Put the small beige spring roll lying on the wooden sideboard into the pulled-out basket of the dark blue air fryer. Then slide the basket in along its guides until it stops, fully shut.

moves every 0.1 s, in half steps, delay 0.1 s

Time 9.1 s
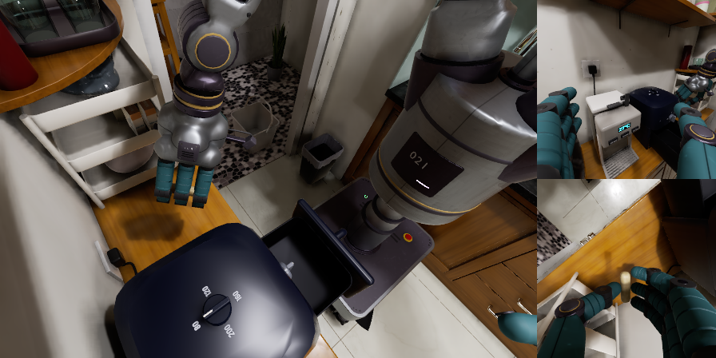C555 R468632336476596488514491401019t500474731i537521734m500522734r463522734e546453373 L582577227400507494494499600202t500620732i537383734m500383734r463383734e686462247

R590434508518452510500
R591438507519454511500
R592450498518462509500
R593464488517470506500
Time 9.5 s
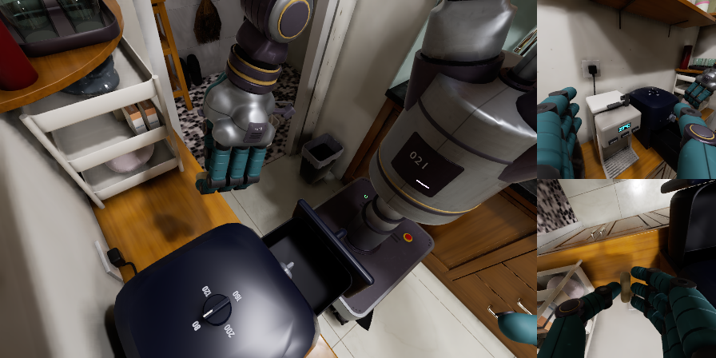C555 R487619337471595488548504412019t500474731i537521734m500522734r463522734e565439374 L582577227400507494494499600202t500620732i537383734m500383734r463383734e686462247

R595484476514482503500
R597500466510492501500
R599512461510498501500
R599516459
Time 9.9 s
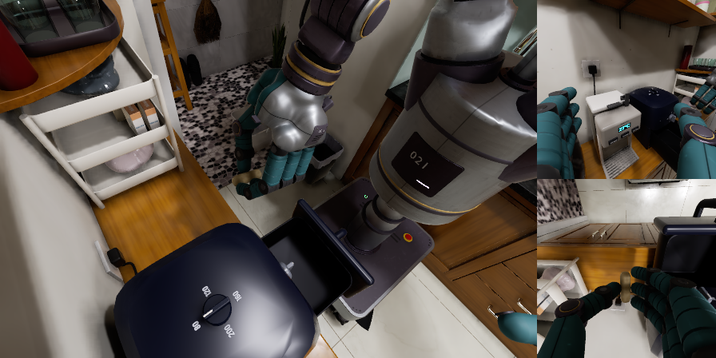C555 R507617331469595491558511419019t500474731i537521734m500522734r463522734e585437363 L582577227400507494494499600202t500620732i537383734m500383734r463383734e686462247

R598516456506502500500
R592512454504502499500e590522436
R581510450505500498500
R571508444504500495500
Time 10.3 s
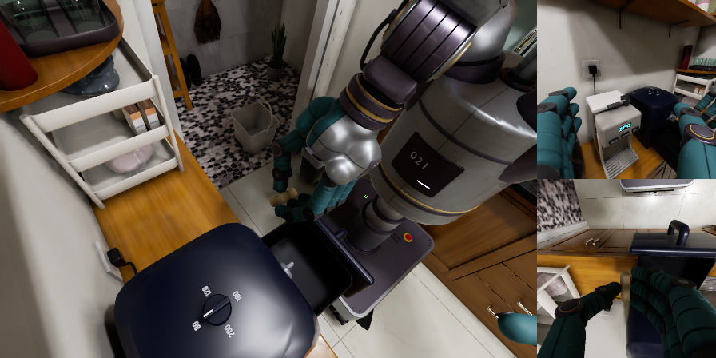C555 R527620321468595495557515419019t500474731i537521734m500522734r463522734e605441350 L582577227400507494494499600202t500620732i537383734m500383734r463383734e686461248

R559508442504500495500
R548504443
R536502451501498496500
R528500463
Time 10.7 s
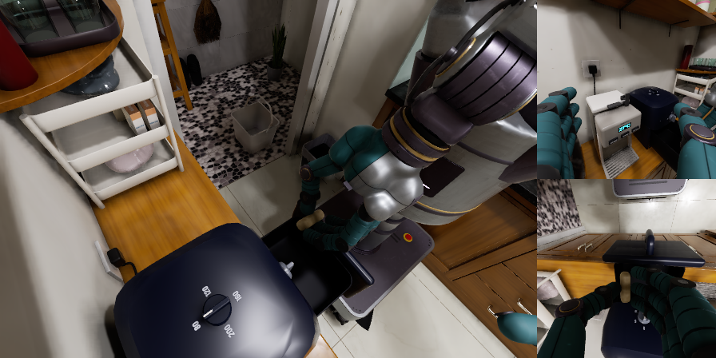C555 R539622308469595498557517419019t500474731i537521734m500522734r463522734e615445343 L582577227400507494494499600202t500620732i537383734m500383734r463383734e686461248

R516500478498500495500
R506498496497500497500
hold
hold
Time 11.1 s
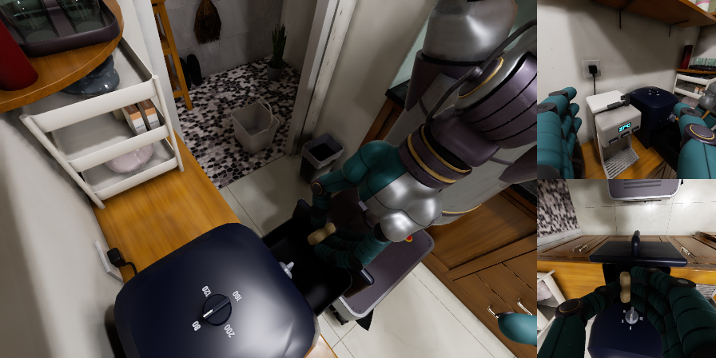C555 R542622304471596498557516419019t500474731i537521734m500522734r463522734e615445343 L582577227400507494494499600202t500620732i537383734m500383734r463383734e686461248

R499496502
hold
R500496500
R499494502
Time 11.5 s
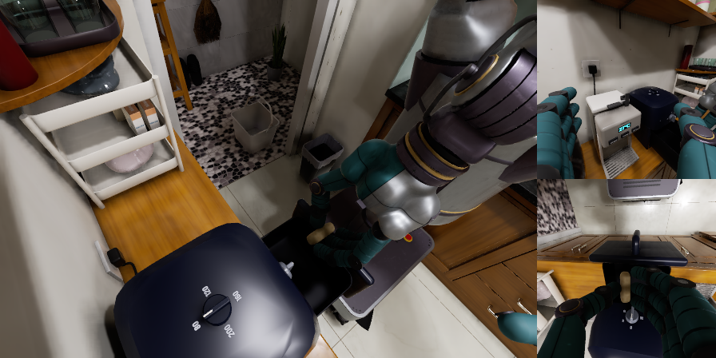C555 R542622304471596498557515419019t500474731i537521734m500522734r463522734e614445343 L582577227400507494494499600202t500620732i537383734m500383734r463383734e686461248

hold
hold
hold
R487510493503500497500
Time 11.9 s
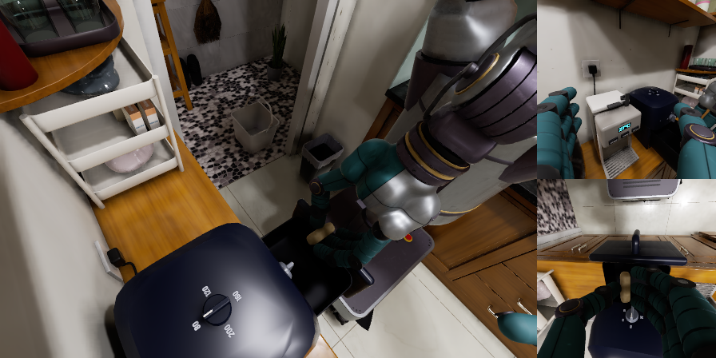C555 R541622304471596498557515419019t500474731i537521734m500522734r463522734e614445343 L582577227400507494494499600202t500620732i537383734m500383734r463383734e686461248

R473526486504500495500
R462546480507500492500
R464560483505500491500
R473570486503500492500
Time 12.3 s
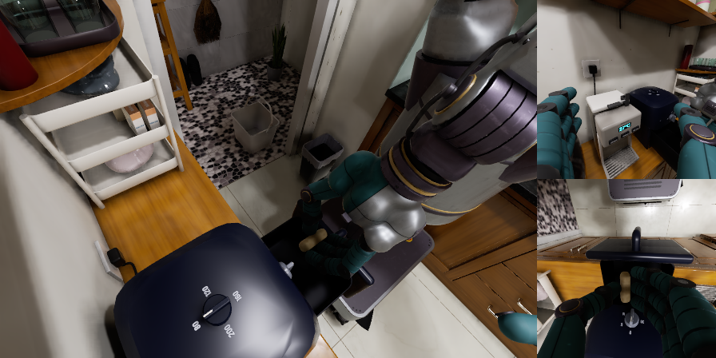C555 R535631300476597503558517420019t500474731i537521734m500522734r463522734e604453335 L582577227400507494493499600202t500620732i537383734m500383734r463383734e686461248

R482576491499500496500
R487576493499500497500
R491574495499500497500e461560459
R494566498e468554465
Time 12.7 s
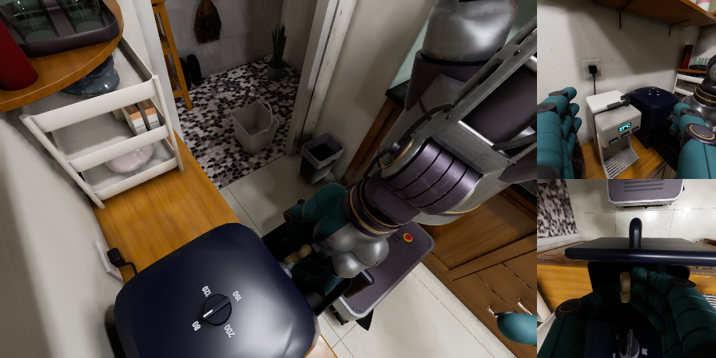C555 R532648298479598506558517420019t500474731i537521734m500522734r463522734e595466325 L582577227400507494493499600202t500620732i537383734m500383734r463383734e686461248

R496558501e471546473
R497546503e475538481
R501536503e479532486
R501526503e485526488
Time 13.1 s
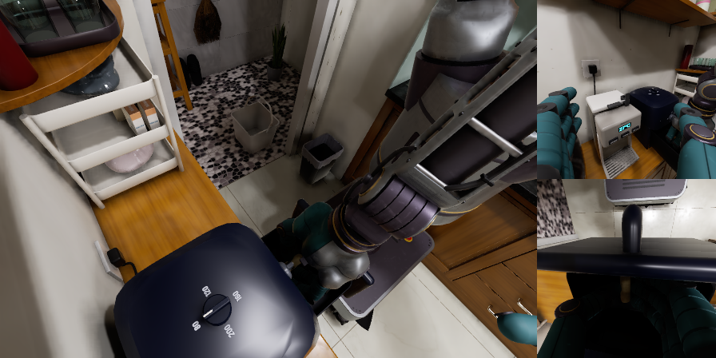C555 R531659298479598506558517420019t500474731i537521734m500522734r463522734e591474321 L582577227400507494494499600202t500620732i537383734m500383734r463383734e686461248

R501520503498500499500t500504499e489520490
R501510503t500501500i500499500m500499500r500499500
Rt500499500i500501500m500501500r500501500
Rt500499500i500502500m500502500r500502500
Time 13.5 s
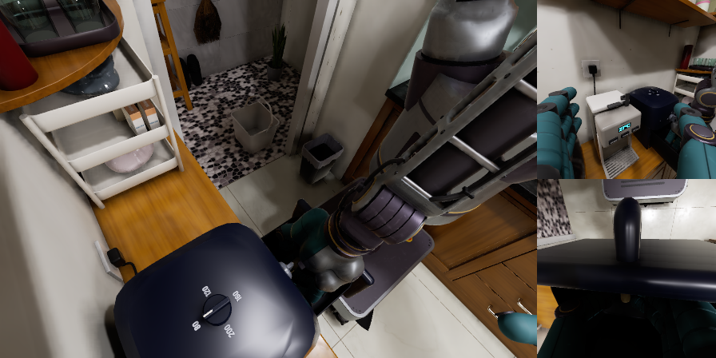C555 R531663298479598505558516420020t500474731i537521734m500522734r463522734e589476319 L582577227400507494494499600202t500620732i537383734m500383734r463383734e686461248

Rt500498500i500503500m500503500r500502500
Rt500498500i500503500m500503500r500503500
Rt500496500i500503500m500503500r500503500
hold
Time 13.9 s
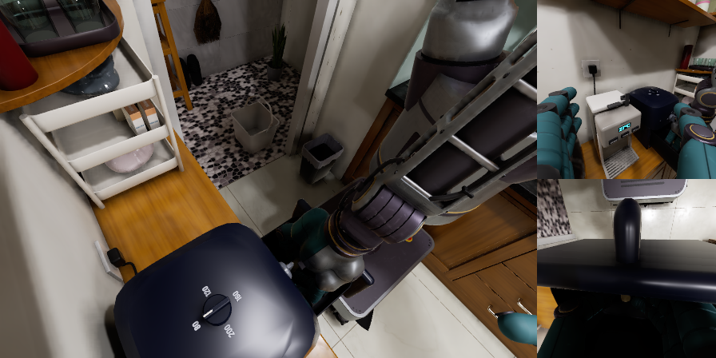C555 R531663297479598505558516420025t500472731i537524734m500525734r463525734e589476319 L582577227400507494494499600202t500620732i537383734m500383734r463383734e686461248

hold
Rt500497499
hold
Ri500501500
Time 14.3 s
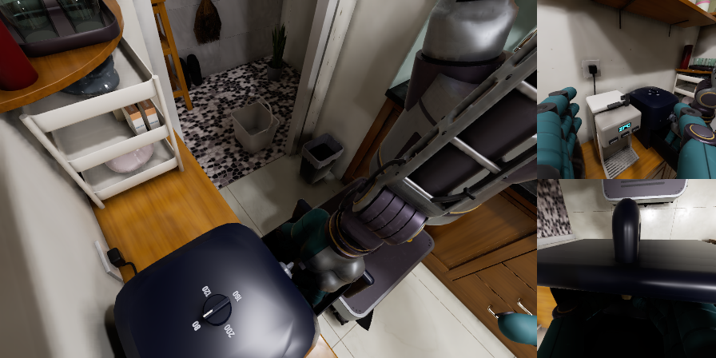C555 R531663297479598505558517420028t500470730i537526734m500526734r463526734e590477319 L582577227400507494494499600202t500620732i537383734m500383734r463383734e686461248

hold
hold
R498480506
R498462506t500498501
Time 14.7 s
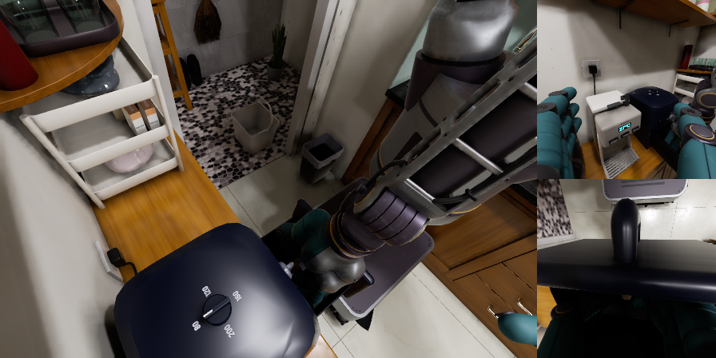C555 R531662297479598506558517420029t500469730i537526734m500526734r463527734e591476319 L582577227400507494494499600202t500620732i537383734m500383734r463383734e686461248

R499442504t500499501i500501500m500501500r500501500
R503432503498500499500t500499501i500504500m500504500r500504500
R507422505497500501500t500499501i500504501
R511422506497500501500
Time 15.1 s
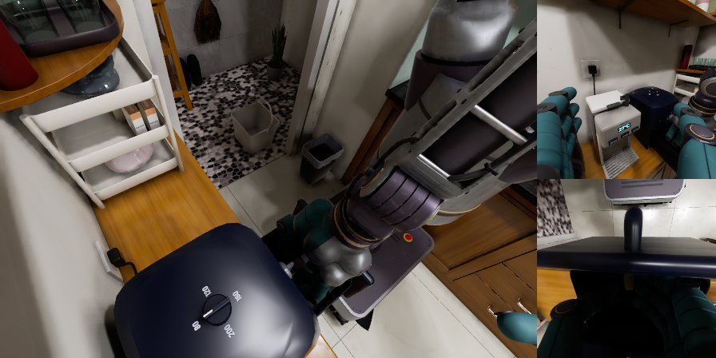C555 R531650298479598504558515420033t500467731i537528734m500529734r463529734e593465327 L582577227400507494494499600202t500620732i537383734m500383734r463383734e686461248

R507448505i500502501m500502501
R503480503r500501500e490490511
Re474500508
Re469500508
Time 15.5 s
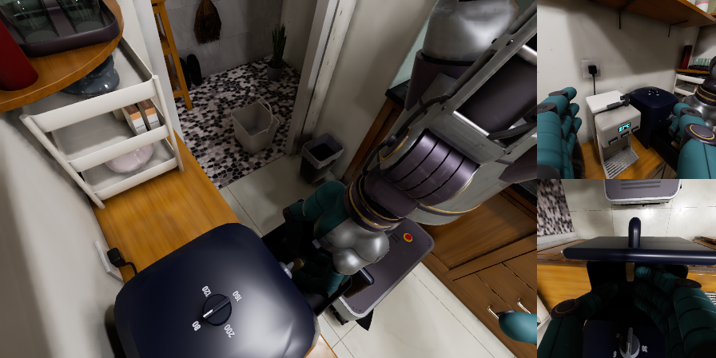C555 R533642298478598503558515420036t500466731i537531735m500531735r463531734e592459332 L582577227400507494494499600202t500620732i537383734m500383734r463383734e686461248

Re469498510
R501494503e468498512 L502494505
Re465498515
Re463500515
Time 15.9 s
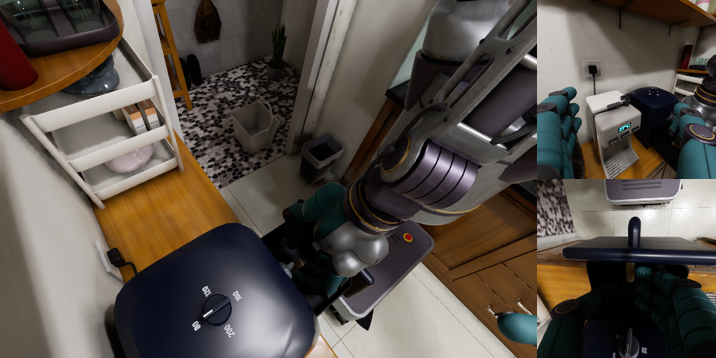C555 R533642298478598503558515420036t500466731i537531735m500531735r463531734e586458335 L582577227400507494494499600202t500620732i537383734m500383734r463383734e686461248

Re461500516
Re458500517
Re458502517
Re455502518
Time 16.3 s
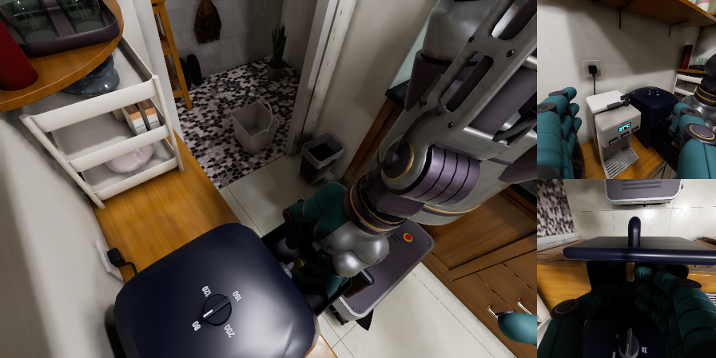C555 R532642298478598503558516420036t500466731i537531735m500531735r463531734e579457338 L582577227400507494494499600202t500620732i537383734m500383734r463383734e686461248

Re453504519
R507476505496500501500t500498501i500502500m500501500r500501501e475486529
R518440510492498504500e515456541
R534416518491498507500t500499500r500501500e551436548
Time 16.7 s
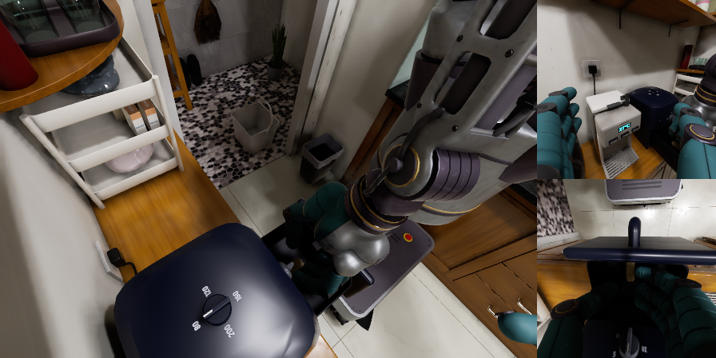C555 R533639298478597501558515420037t500466732i537532735m500532735r463532735e577453345 L582577227400507494494499600202t500620732i537383734m500383734r463383734e686461248

R550414522493500514500e572436542
R563432520495500520500e589452523
R572452517500500523500e608470500
R581470516504502525500e612488482
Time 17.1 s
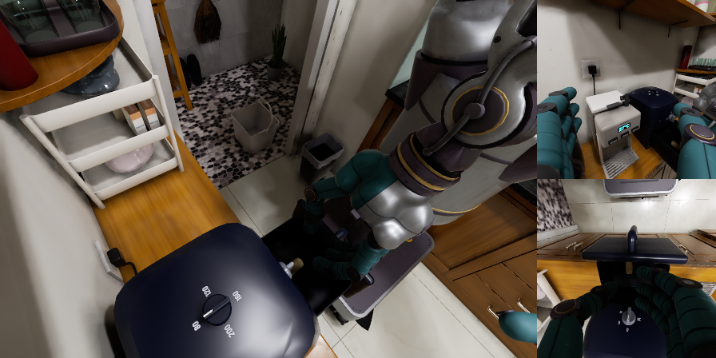C555 R544623302468595495557515419038t500465732i537533735m500532735r463532734e595440352 L582577227400507494494499600202t500620732i537383734m500383734r463383734e686461248

R593488518505502527500e610504471
R602504523505502529500e607518461
R602522530501500526500e627534452
R596534529499498521500
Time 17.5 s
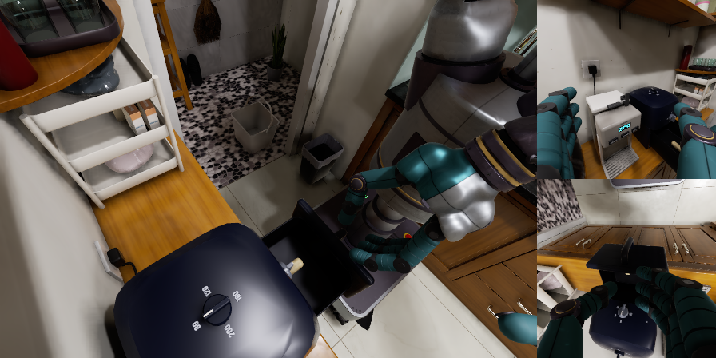C555 R565622306449586496552527419039t500465732i537533735m500532735r463532734e621442346 L582577227400507494494499600202t500620732i537383734m500383734r463383734e686461248

R580546526498498516500
R559558519499500515500
R533570508500500511500
R514578496500500506500
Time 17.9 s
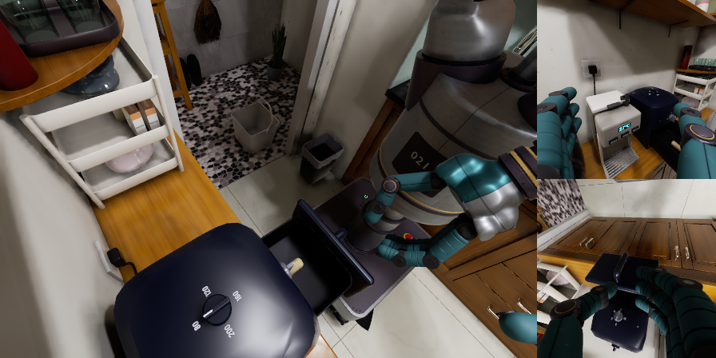C555 R577632309439579494549531418039t500465732i537533735m500532735r463532734e649458335 L582577227400507494494499600202t500620732i537383734m500383734r463383734e685461248

R501576490499498502500
R492566487498498499500
R481548481498498499500
R472532477
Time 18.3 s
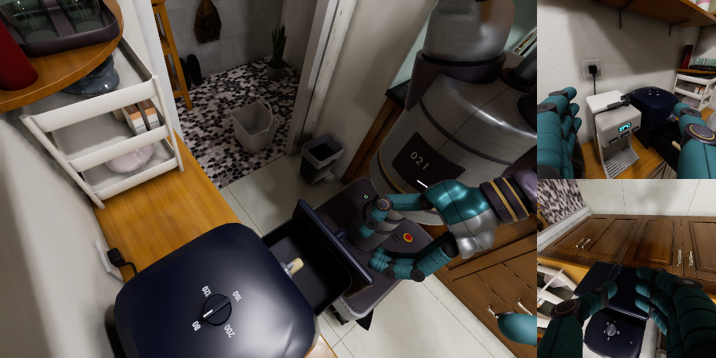C555 R577648306436577495547533418039t500465732i537533735m500532735r463532734e656474325 L582577227400507494494499600202t500620732i537383734m500383734r463383734e685461248

R460518469
R451508466
R442500459
R439498457r500502501
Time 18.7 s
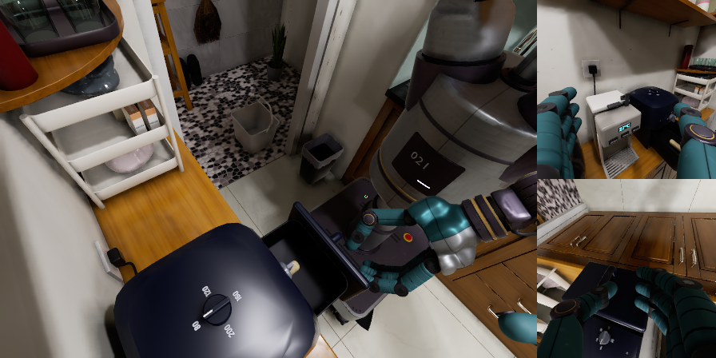C555 R568652299436577494547533419039t500465732i537533735m500532735r463531734e649478320 L582577227400507494494499600202t500620732i537383734m500383734r463383734e686461248

R439498457
R439498455
R439498455r500502501
R441498456e461516484
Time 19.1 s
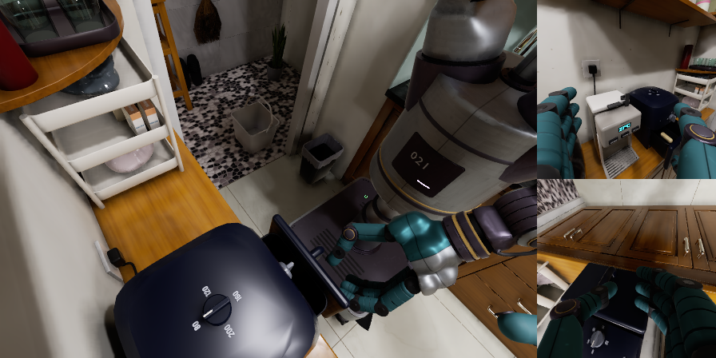C555 R555652289437577495548533419039t500465732i537533735m500532735r463531734e637480316 L582577227400507494494499600202t500620732i537383734m500383734r463383734e686461248

R446498462e467516486
R452496466r500503501e466514488
R462494474e472510490
R469496479e482510491
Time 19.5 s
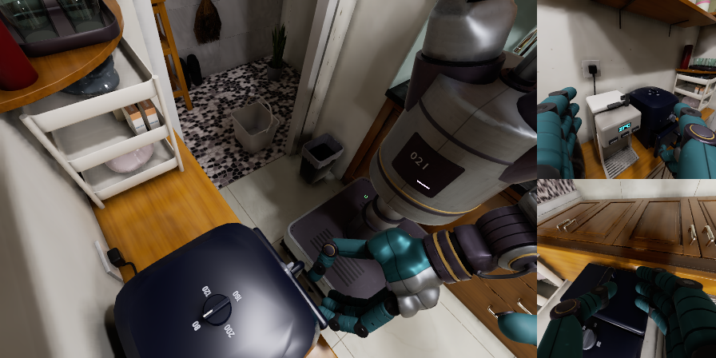C555 R543653280437577495548533419039t500465732i537533735m500532735r463533735e628481313 L582577227400507494494499600202t500620732i537383734m500383734r463383734e686461248

R476496483e484510492
R482496485e485510495
R485496488e489508496
R489498494r500500499e491508495
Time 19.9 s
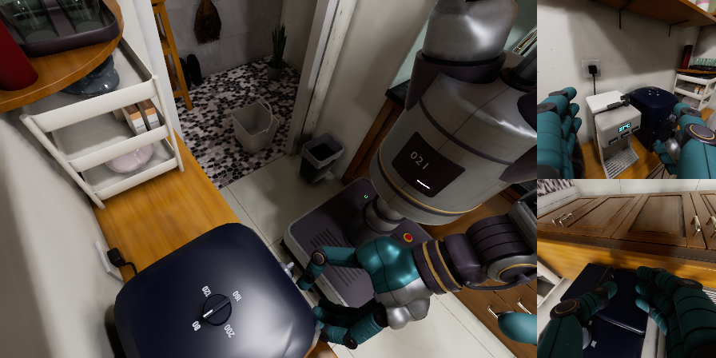C555 R539653277437578494548533419039t500465732i537533735m500532735r463533735e625482313 L582577227400507494494499600202t500620732i537383734m500383734r463383734e686461248

Re495506496
R490494499
Rr500501501
hold
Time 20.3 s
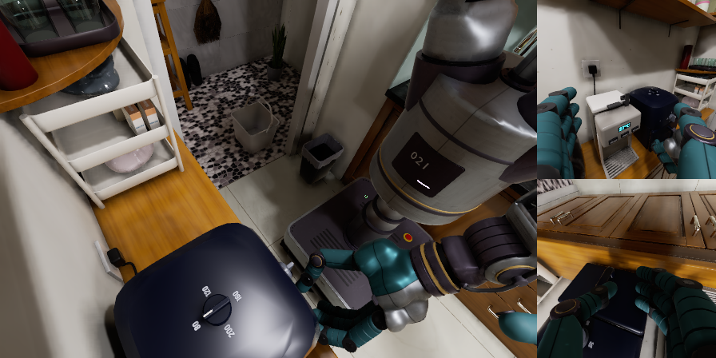C555 R539653277437578494549533419039t500465732i537533735m500532735r463532734e624482313 L582577227400507494494499600202t500620732i537383734m500383734r463383734e686461248

R496492501t500498500i500502500m500502500r500503502
R506490508r500504502
R521488520t500496500i500503500m500504500r500506501
R539486533t500496500i500503500m500504500r500506500
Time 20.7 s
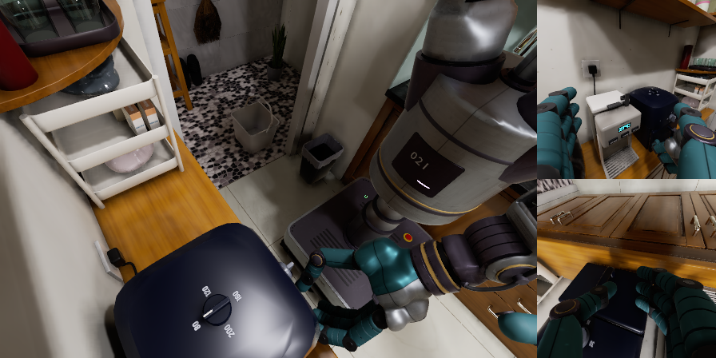C555 R540652277437578494549533419042t500464732i537534735m500534735r463535735e627481313 L582577227400507494494499600202t500620732i537383734m500383734r463383734e686461248

R551482541r500502499
R558474546t500495500i500505500m500505500r500503499
R559470548t500497500i500504500m500503500r500501500
R559466548t500494500i500506500m500506500r500505500
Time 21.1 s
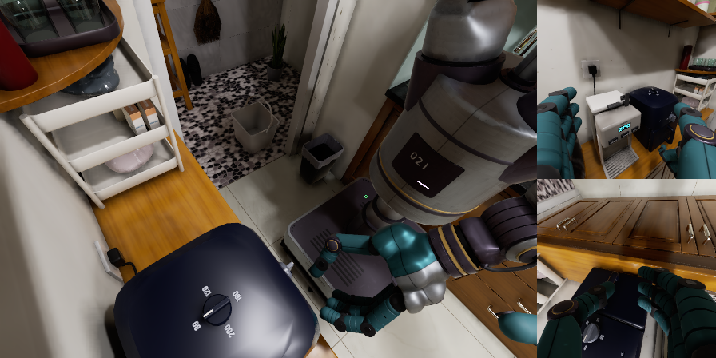C555 R552647287437577492549532418053t500458732i537539735m500540735r463539735e638476318 L582577227400507494494499600202t500620732i537383734m500383734r463383734e686461248

R556468547t500497500i500503500m500502500r500503500
R547472540t500495500i500505500m500505500r500505500
R536478532
R517488517
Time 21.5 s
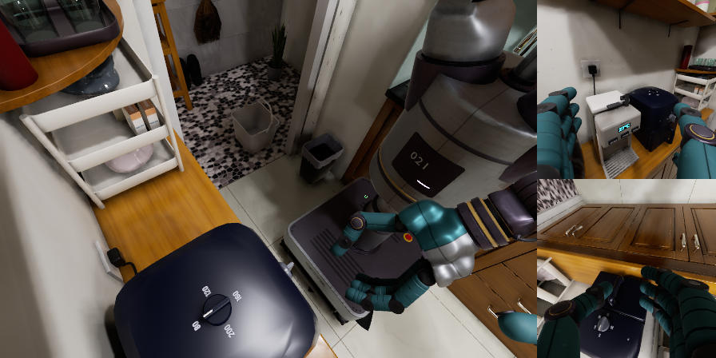C555 R562642294437577492549532419061t500454732i537544735m500544735r463543735e645469325 L582577227400507494494499600202t500620732i537383734m500383734r463383734e686461248

R506496506
hold
hold
hold
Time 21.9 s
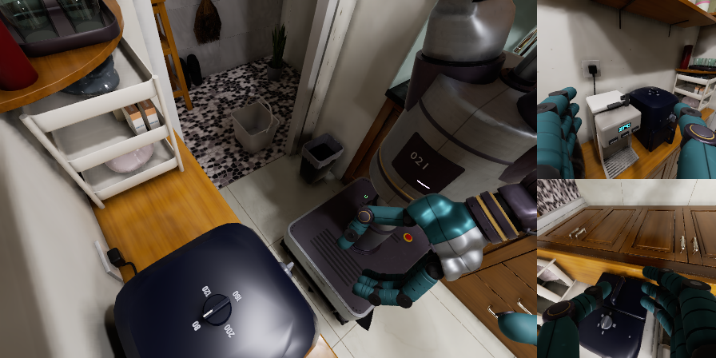C555 R563641295437577494548532419064t500452732i537545735m500545735r463545735e644468325 L582577227400507494494499600202t500620732i537383734m500383734r463383734e686461248

hold
R501496504
hold
hold
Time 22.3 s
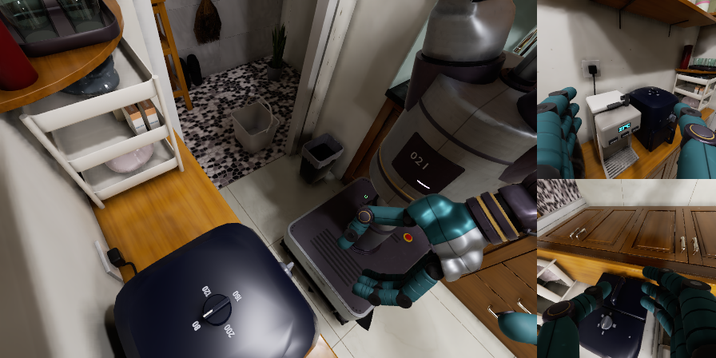C555 R563641295437577494548533418064t500452732i537545735m500545735r463545735e644468325 L582577227400507494494499600202t500620732i537383734m500383734r463383734e686461248

R501498504
hold
hold
hold
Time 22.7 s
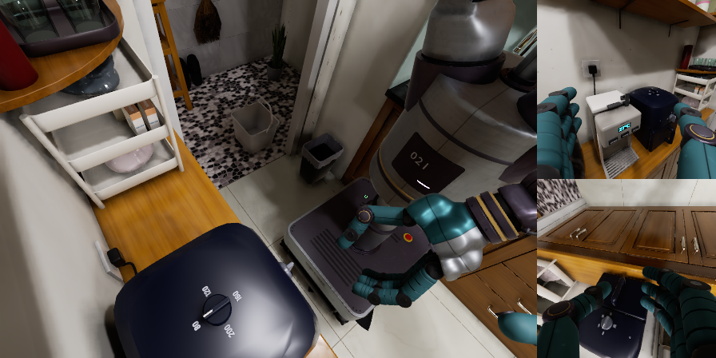C555 R563641295437577494548533418064t500452732i537545735m500545735r463545735e644468325 L582577227400507494494499600202t500620732i537383734m500383734r463383734e686461248

hold
hold
hold
hold
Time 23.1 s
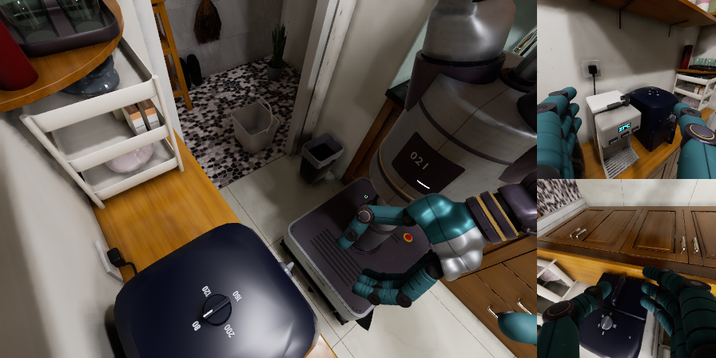C555 R563641295437577494548533418064t500452732i537545735m500545735r463545735e644468325 L582577227400507494494499600202t500620732i537383734m500383734r463383734e686461248

hold
hold
hold
hold
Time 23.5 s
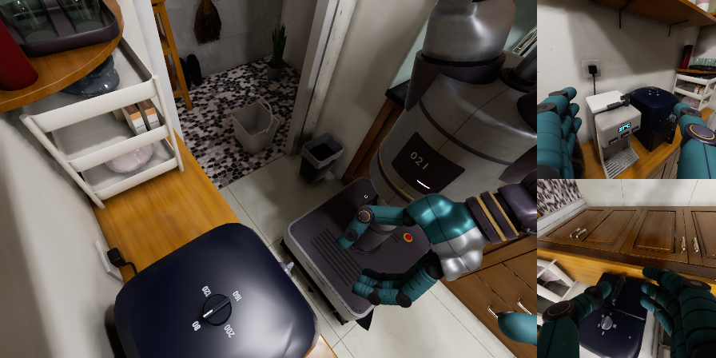C555 R563641295437577494548533418064t500452732i537545735m500545735r463545735e644468325 L582577227400507494494499600202t500620732i537383734m500383734r463383734e686461248

hold
hold
hold
hold
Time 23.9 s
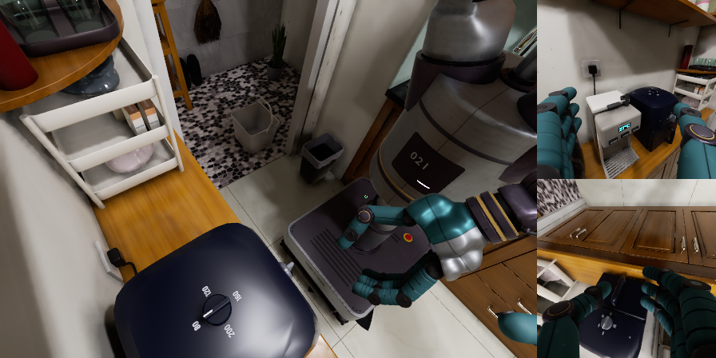C555 R563641295437577494548533418064t500452732i537545735m500545735r463545735e644468325 L582577227400507494494499600202t500620732i537383734m500383734r463383734e686461248

done
